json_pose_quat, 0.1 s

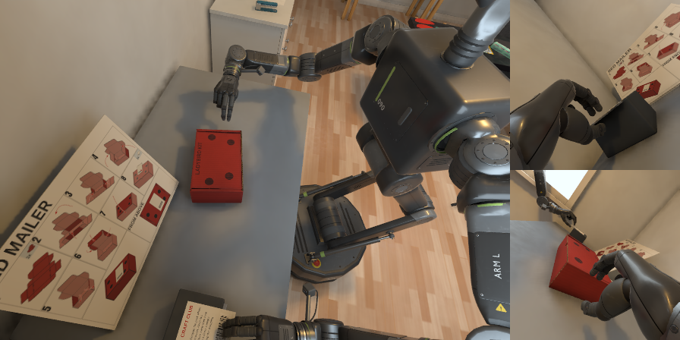R 484 -234 847, 17 55 -82, 24 78 58, 46, tips 15 16 125, 24 77 125, 6 78 125, -10 40 66, -21 39 60. L 535 418 839, 89 -8 -46, -44 16 -88, 20, tips 15 -30 125, 23 -64 125, 6 -64 125, -10 -40 66, -21 -39 60. Base. Camera 554 431 1503, -17 -54 -83, -98 15 10
{"right": {"position": [0.484, -0.234, 0.847], "rotation": [0.045, 0.143, 0.943, 0.298], "gripper": 0.046, "thumb": [0.015, 0.016, 0.125], "index": [0.024, 0.077, 0.125], "middle": [0.006, 0.078, 0.125], "ring": [-0.010, 0.040, 0.066], "little": [-0.021, 0.039, 0.060]}, "left": {"position": [0.535, 0.418, 0.839], "rotation": [0.375, -0.538, 0.662, -0.362], "gripper": 0.020, "thumb": [0.015, -0.030, 0.125], "index": [0.023, -0.064, 0.125], "middle": [0.006, -0.064, 0.125], "ring": [-0.010, -0.040, 0.066], "little": [-0.021, -0.039, 0.060]}, "base": [0.000, 0.000, 0.000]}

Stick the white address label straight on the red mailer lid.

{"right": {"index": [0.024, 0.077, 0.126], "ring": [-0.011, 0.040, 0.066], "little": [-0.021, 0.039, 0.059]}, "left": {"position": [0.535, 0.419, 0.838], "gripper": 0.010, "thumb": [0.015, -0.036, 0.125], "index": [0.023, -0.059, 0.125], "middle": [0.006, -0.059, 0.125]}}
